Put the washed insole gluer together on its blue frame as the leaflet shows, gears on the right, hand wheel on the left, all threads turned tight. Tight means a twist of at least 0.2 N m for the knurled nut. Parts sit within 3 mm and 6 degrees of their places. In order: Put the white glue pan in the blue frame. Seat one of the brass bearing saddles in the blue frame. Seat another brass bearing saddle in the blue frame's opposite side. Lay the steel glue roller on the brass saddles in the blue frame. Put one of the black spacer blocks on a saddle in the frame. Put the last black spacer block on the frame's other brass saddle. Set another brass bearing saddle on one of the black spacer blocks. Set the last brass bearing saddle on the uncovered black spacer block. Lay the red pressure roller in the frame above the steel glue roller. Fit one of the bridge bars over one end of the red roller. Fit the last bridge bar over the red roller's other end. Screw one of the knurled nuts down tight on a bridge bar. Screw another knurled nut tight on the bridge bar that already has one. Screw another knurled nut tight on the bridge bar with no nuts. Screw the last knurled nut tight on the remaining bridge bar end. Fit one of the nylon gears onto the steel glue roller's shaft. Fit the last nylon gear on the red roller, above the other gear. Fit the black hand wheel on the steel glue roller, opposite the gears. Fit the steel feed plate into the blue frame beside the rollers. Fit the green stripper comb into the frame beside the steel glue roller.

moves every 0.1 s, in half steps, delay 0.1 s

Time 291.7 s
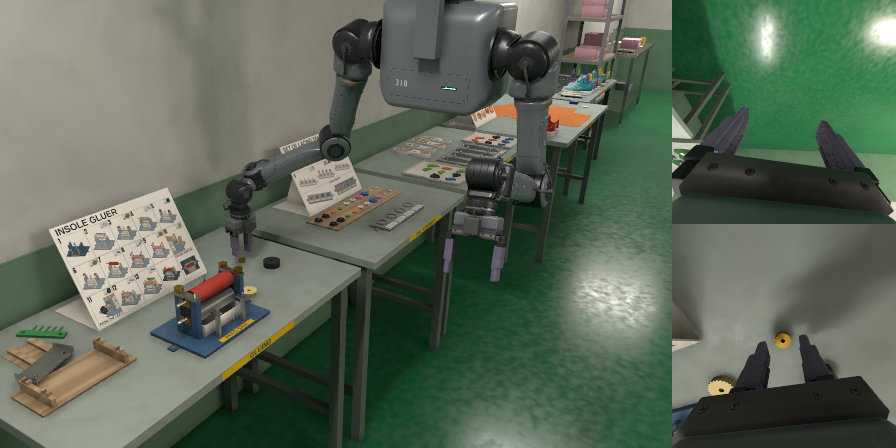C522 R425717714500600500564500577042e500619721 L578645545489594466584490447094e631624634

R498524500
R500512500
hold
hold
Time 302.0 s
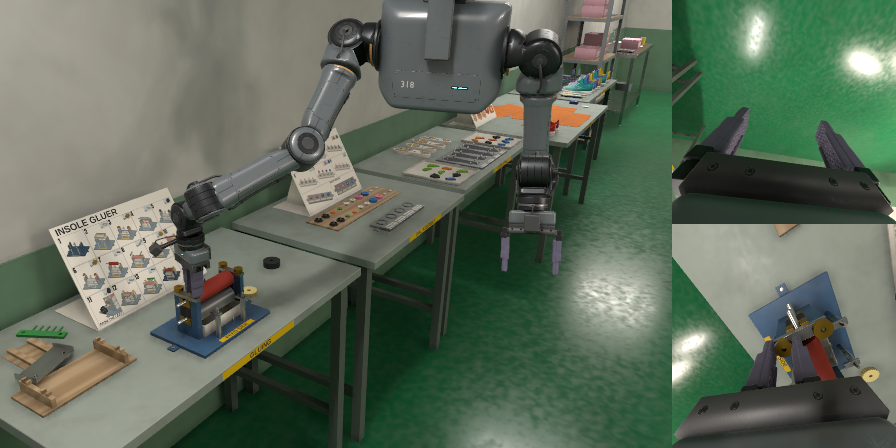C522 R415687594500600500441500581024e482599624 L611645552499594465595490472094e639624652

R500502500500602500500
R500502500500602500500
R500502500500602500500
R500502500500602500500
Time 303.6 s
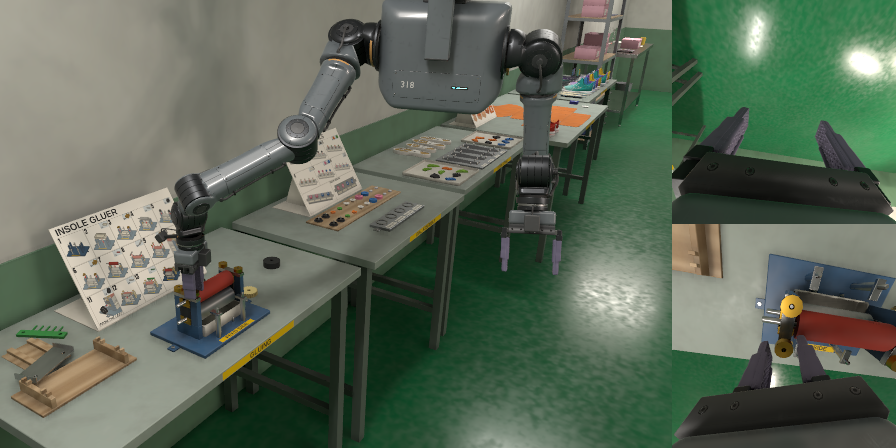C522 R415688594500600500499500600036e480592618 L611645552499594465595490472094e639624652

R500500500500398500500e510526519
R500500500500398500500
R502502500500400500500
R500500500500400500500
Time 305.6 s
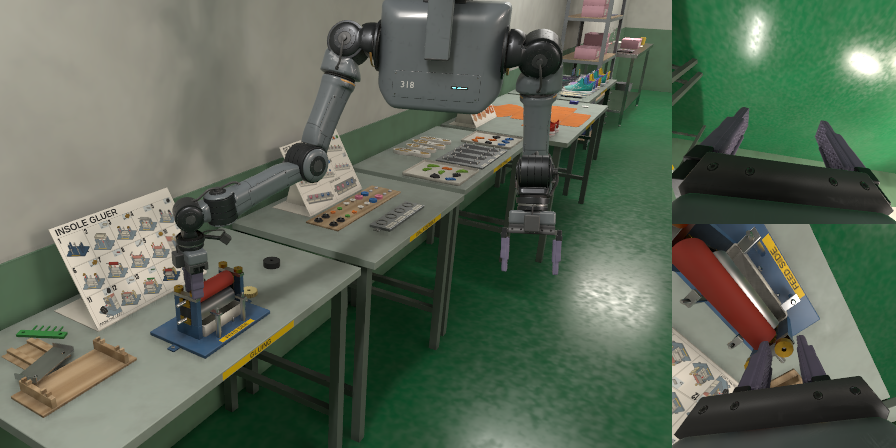C522 R415688594499600500572501430036e483616651 L611645552499594465595491472094e639624652

R500500500500400500500
R498500498500400498500
R500500500500400498500
R500500500500400500500
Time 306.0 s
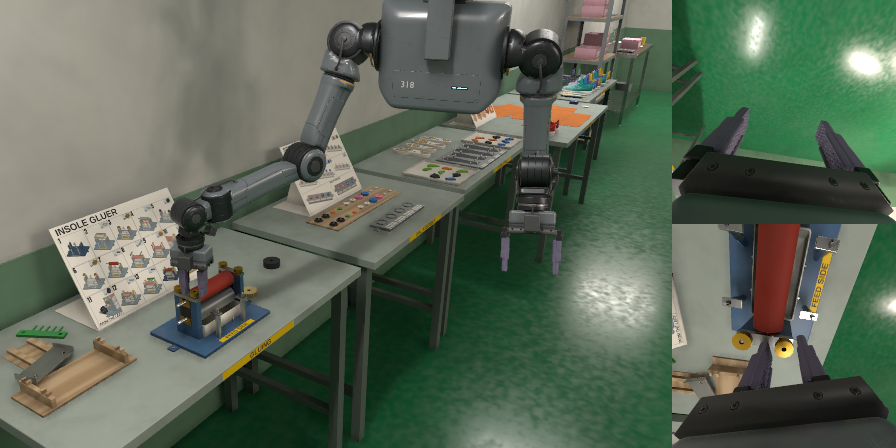C522 R415688594500600500600500491036e481616653 L611645552499594465595491472094e639624652

R500500500500400500500
R500500500500400498500
R500500500500398498500
R500500498500398500500
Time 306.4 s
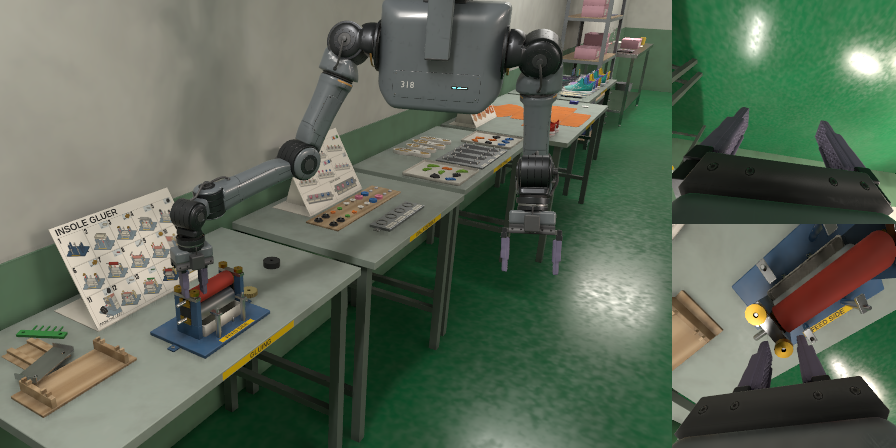C522 R415688594500600500570500572036e476615656 L611645552499594465595491472094e639624652

R500500500500400500500
R500498500500400498500e472488503
R500500500500408498474
R500500500500442500500
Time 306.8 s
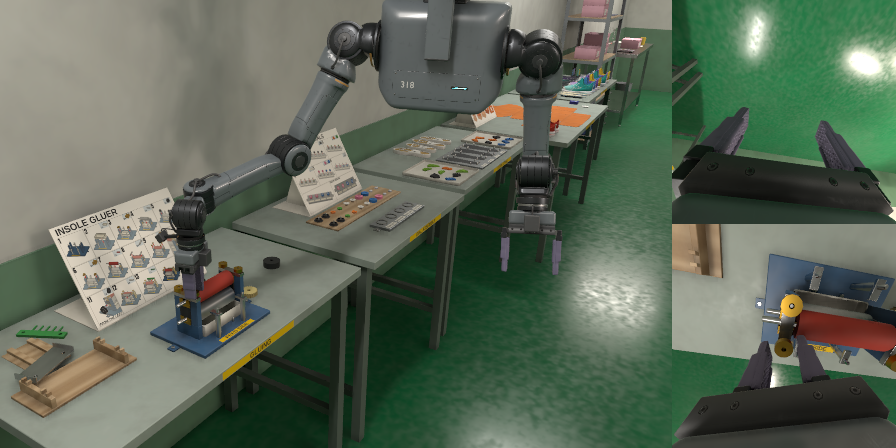C522 R415688594500600500501500600036e469612657 L611645552499594465595491472094e639624652

hold
hold
hold
hold
hold
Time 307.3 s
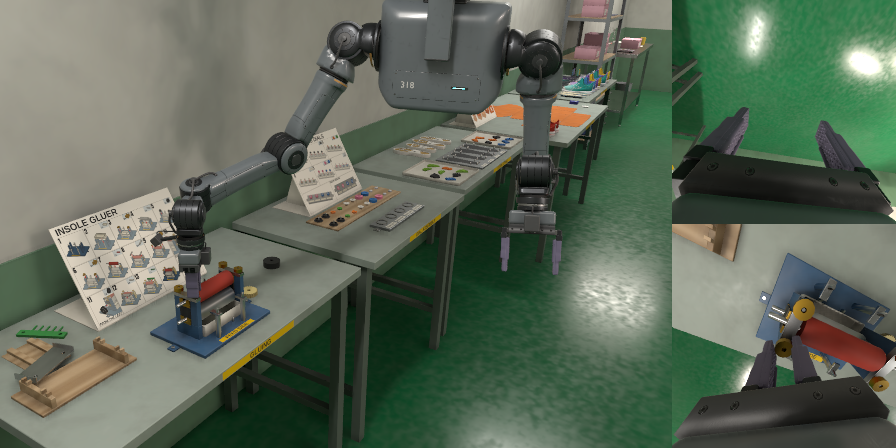C522 R415688594499600500493500600024e468611657 L611645552499594465595490472094e639624652

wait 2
R502502500500546498500
R502502500500590498500
R502502500498606500500
R500502500498608500500
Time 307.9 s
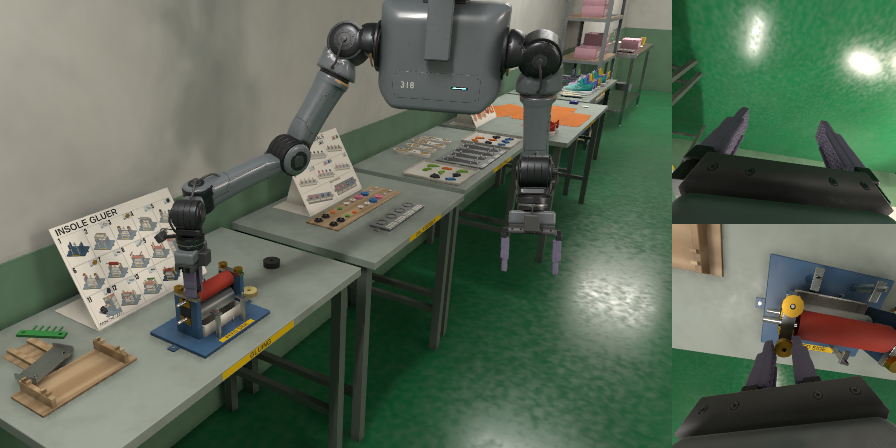C522 R415688594500600501526500597024e471613657 L611645552499594465595490472094e639624652

R500502500498608500500
R500502500500608500500
R500502500500608500500
R500502500498608500500
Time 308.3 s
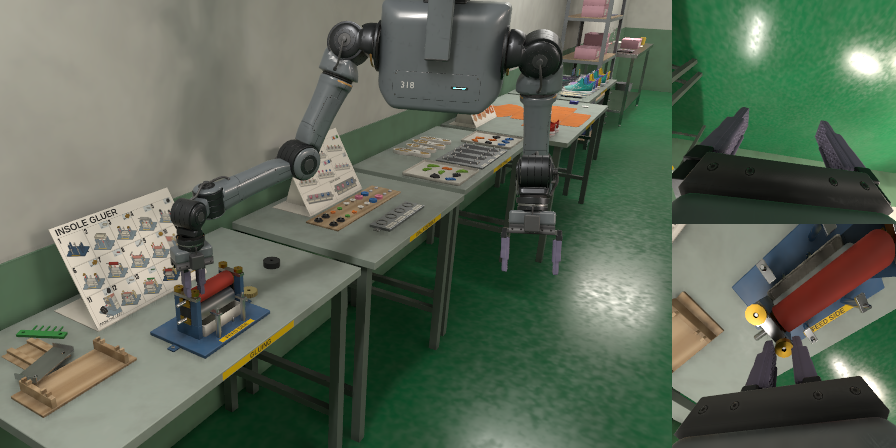C522 R415688594500600501593500537024e479616655 L611645552499594465595490472094e639624652

R500502500498608500500
R500502500498608500500
R500502498500608500500
R500502498500608500500
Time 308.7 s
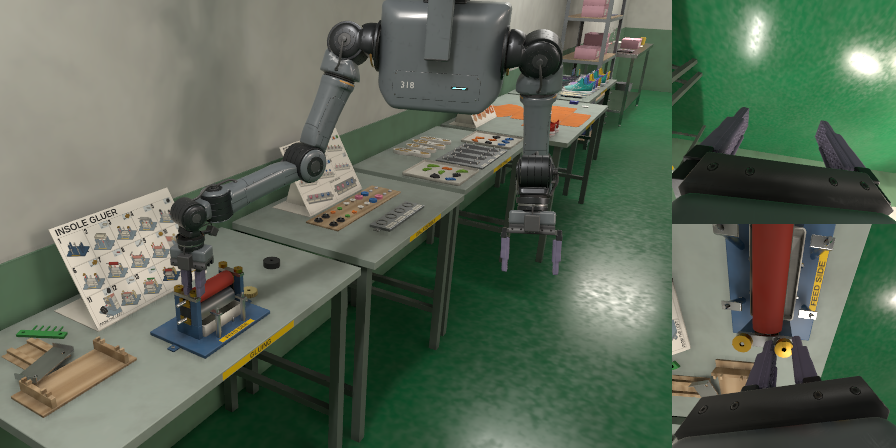C522 R415688594500600500590500457024e482616652 L611645552499594465595490472094e639624652

R500502500498608500500e511492471
R500502500498608502500
R500502500500608500500
R500502500500608500500
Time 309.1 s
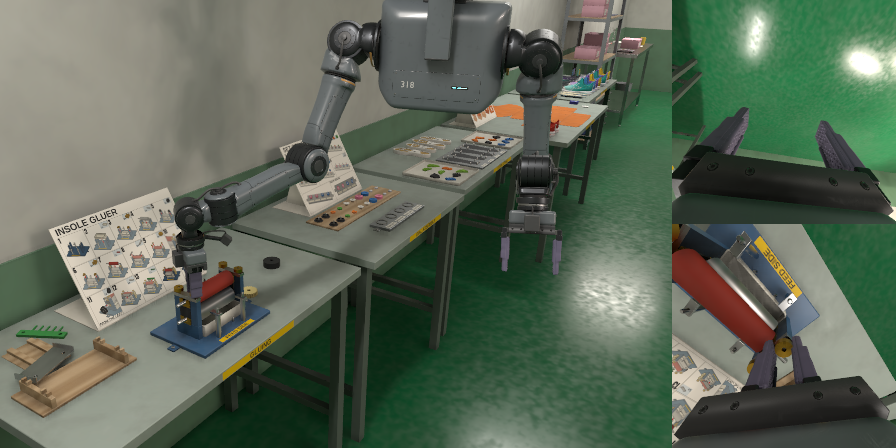C522 R415688594499600500530500405024e483614646 L611645552499594465595490472094e639624652

R498502500498608500500
R498502500498608500500
R498502500500608500500
R498502500500608500500
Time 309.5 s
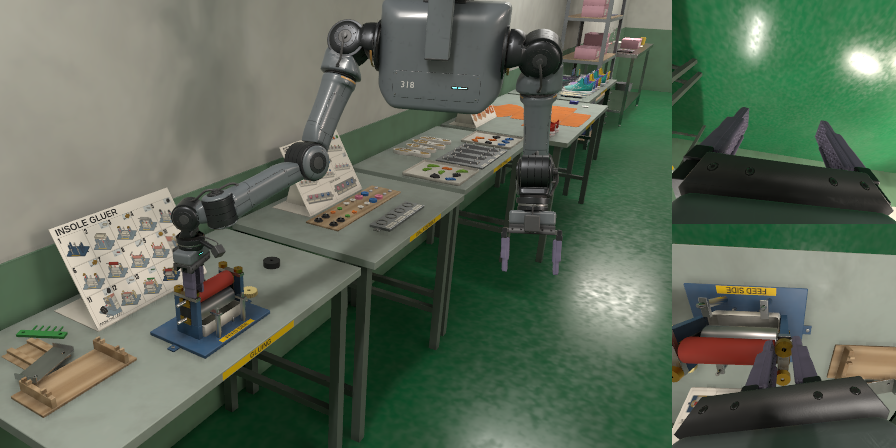C522 R415688594500600500451500413024e483609638 L611645552499594465595490472094e639624652

R498502500500608502500
R498502500500608502500
R498502500498608500500
R500502502498606500500
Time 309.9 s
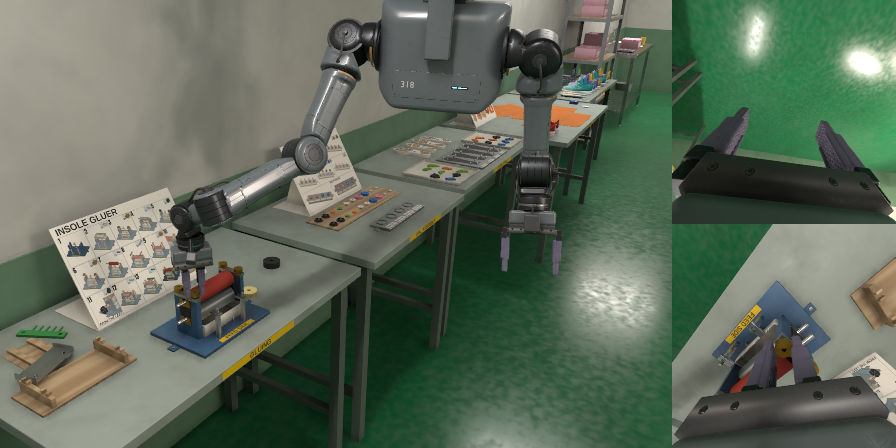C522 R415688594500600501403500477024e482603629 L611645552499594465595490472094e639624652

R500502502500606502500
R500502502500608502500
R500502502500608500500
R500502502500606500500e495480483
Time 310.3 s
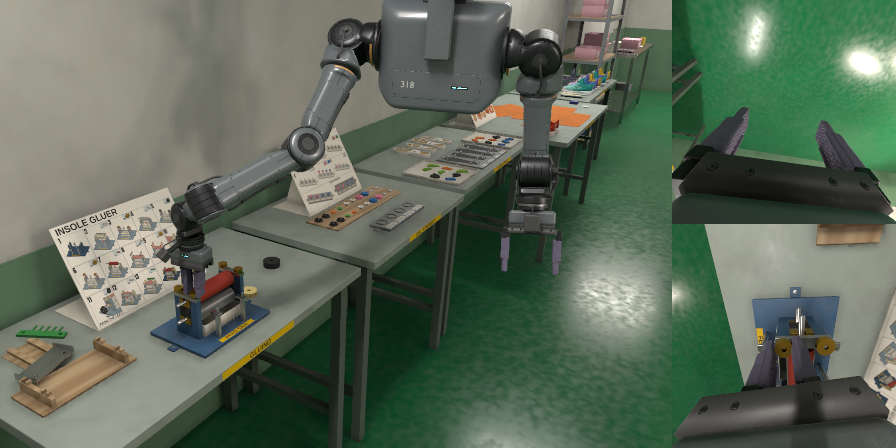C522 R415688594500600500417500556024e481597622 L611645552499594465595490472094e639624652

R500502500500606500500
R500502500500606500500
R500502500500606500500
R500502500498606500500
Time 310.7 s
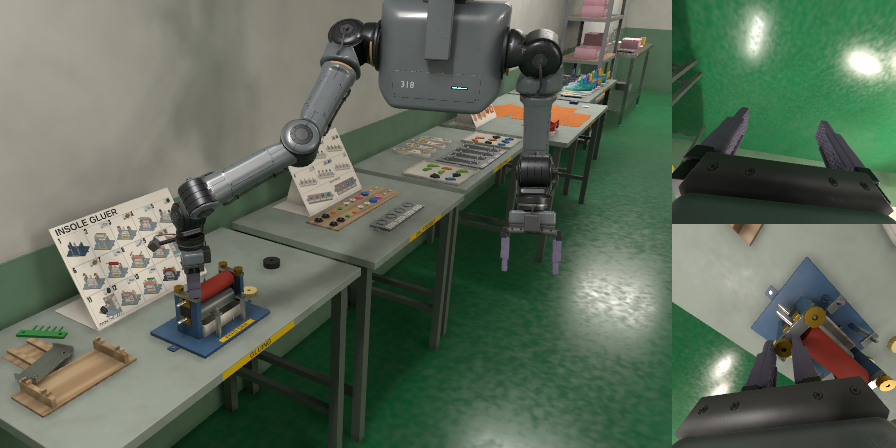C522 R415688594500600500484499599024e480592619 L611645552499594465595491472094e639624652

R500502500498606500500
R500502500500598500512
R500502500500560500500
R500502500498520500500
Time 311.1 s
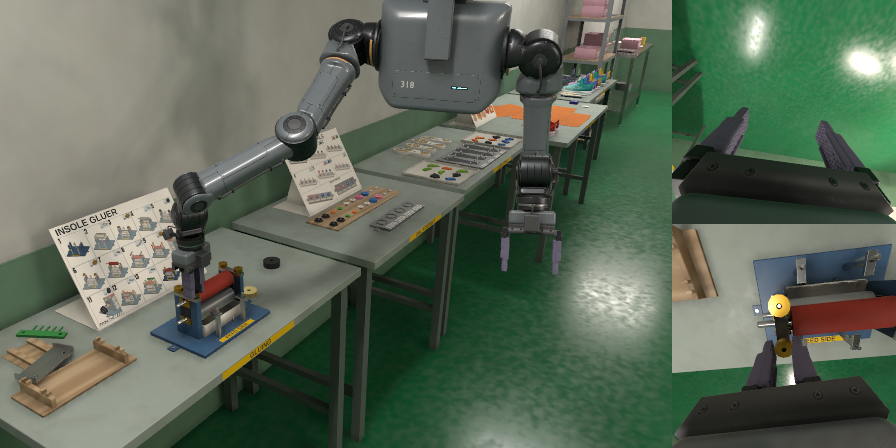C522 R415688594500600501555500583024e478588616 L611645552499594465595491472094e639624652

hold
R500502500500500500500
hold
R498498498500492500500
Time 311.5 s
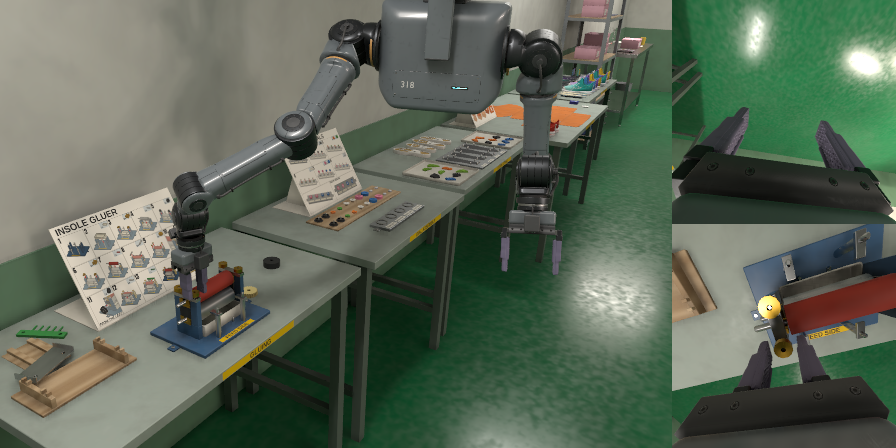C522 R415688594500600500559500581036e478588616 L611645552499594465595490472094e639624652

R500500500500456500500e508516509
R500500500500418500500
R502502502500400500500
R500500500500398500500
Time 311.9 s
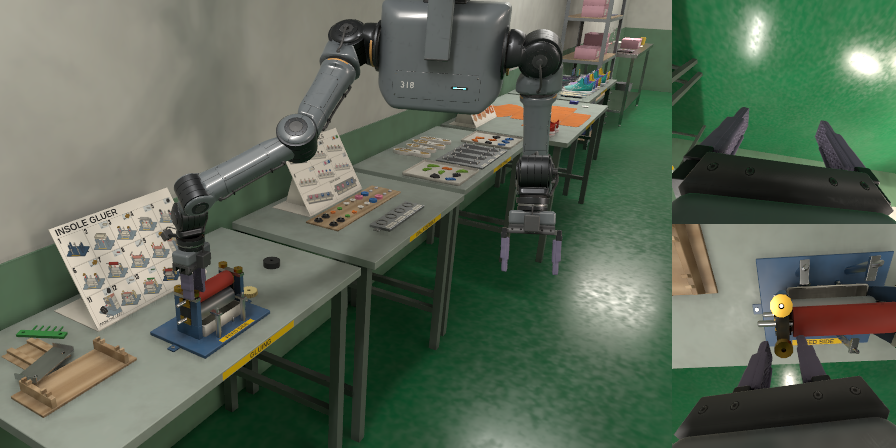C522 R415688594500600500520500598036e480592618 L611645552499594465595490472094e639624652

R500500500500398500500
R500500500500398500500
R500500500500398500500
R500500500500400500500
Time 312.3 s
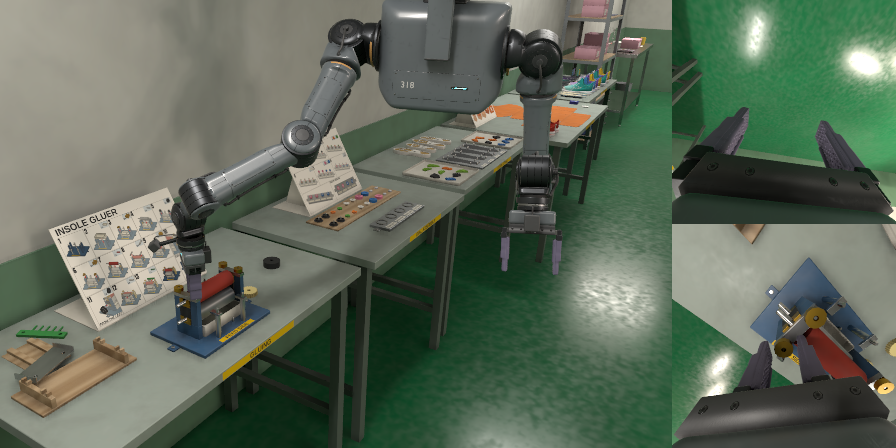C522 R415688594500600500453500588036e481595621 L611645552499594465595490472094e639624652

R498500500500400500500e505526526
R498502500500400500500
R500502500500398500500
R500500500500398500500
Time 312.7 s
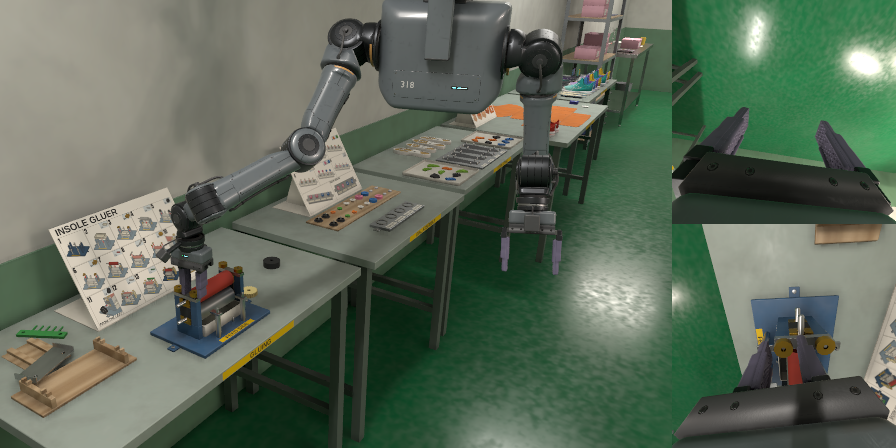C522 R415688594499600500402499520036e483602627 L611645552499594465595490472094e639624652

R500500500500398500500
R500500500500400500500
R500500500500400498500
R500500500500398500500
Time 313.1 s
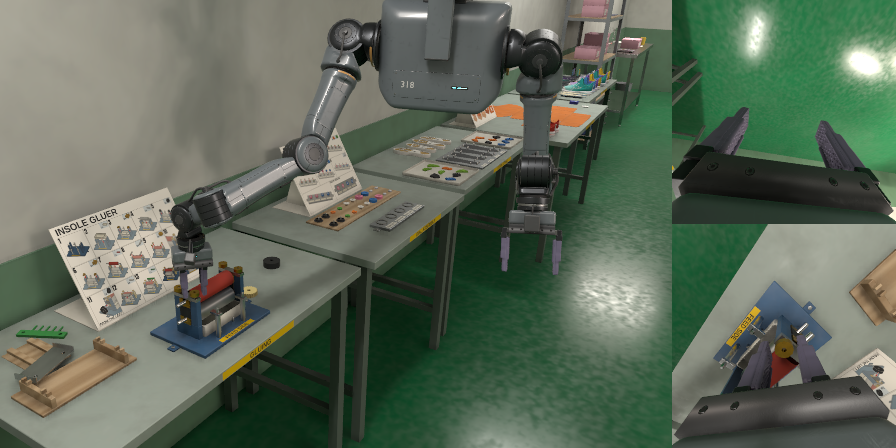C522 R415688594499600500412499453036e483606632 L611645552499594465595490472094e639624652

R500500500500398500500
R500502502500400500500
R498500500500400500500
R500500500500400500500
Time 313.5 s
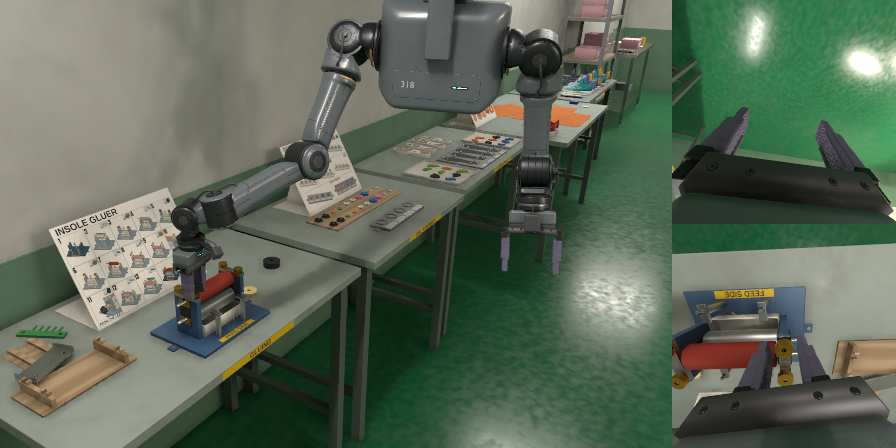C522 R415688594499600500481500402036e484612642 L611645552499594465595491472094e639624652

R500500500500400498500
R500500500500400498500
R498500500500398500500
R500500500500400500500
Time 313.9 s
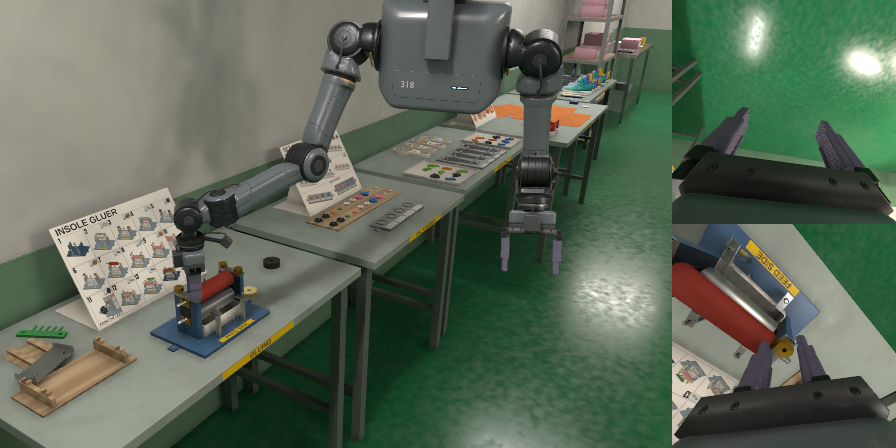C522 R415688594500600501547501412036e483615648 L611645552499594465595491472094e639624652

R500500500500400500500
R500500500498400498500
R500500500500400498500
R500500500500400500500
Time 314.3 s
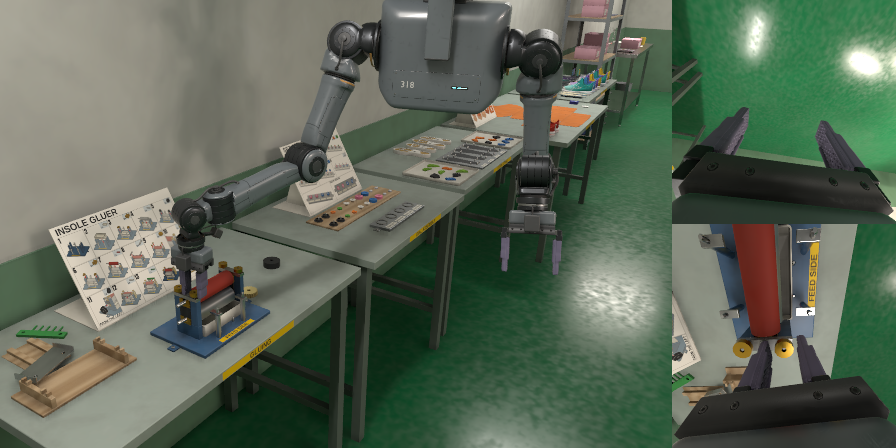C522 R415688594500600500596500471036e482616653 L611645552499594465595491472094e639624652

R500500500500398500500
R500500500500398498500
R500500498500400498500
R498500498500400500500
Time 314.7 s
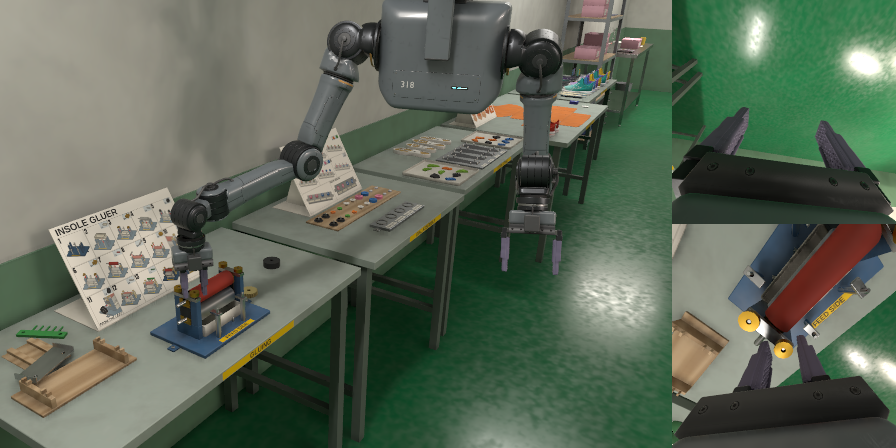C522 R415688594500600501583500556036e477615656 L611645552499594465595491472094e639624652

R500500500500400500500
R500500500500400498500
R500500500500400498500
R500498500500408500500
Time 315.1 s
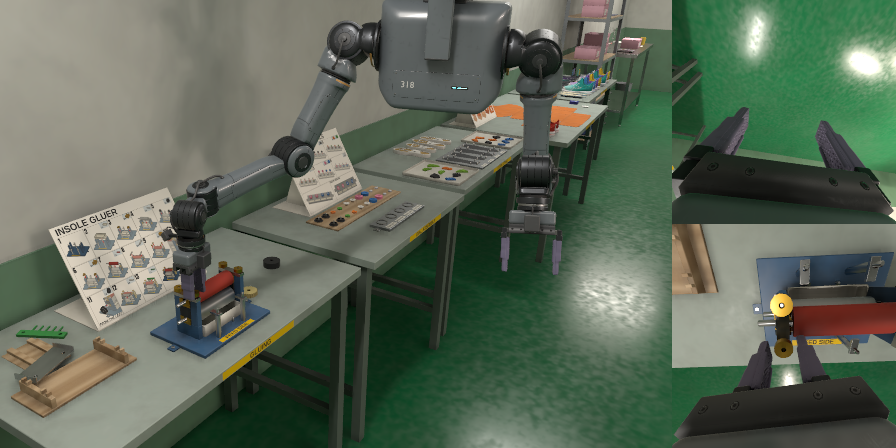C522 R415688594499600500519500598036e470612657 L611645552499594465595491472094e639624652

R500500500500444498500
R500500500500482498500
hold
R500500502500500500474
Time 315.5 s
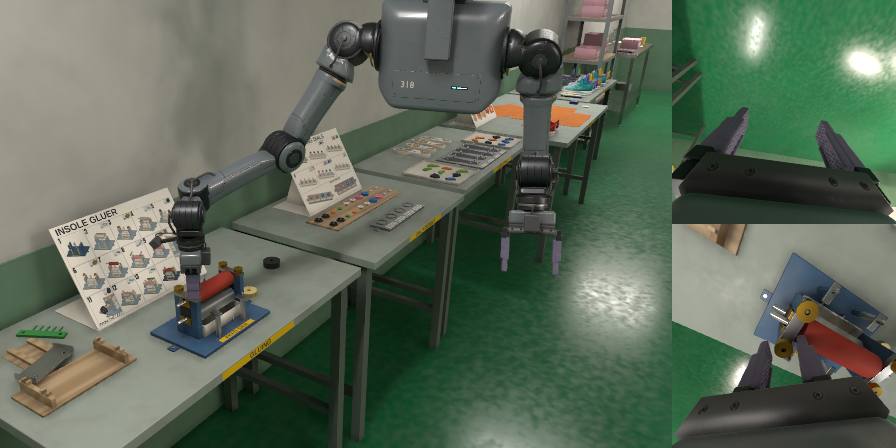C522 R415688594500600500484500599036e467610657 L611645552499594465595491472094e639624652

R500500500
hold
hold
hold
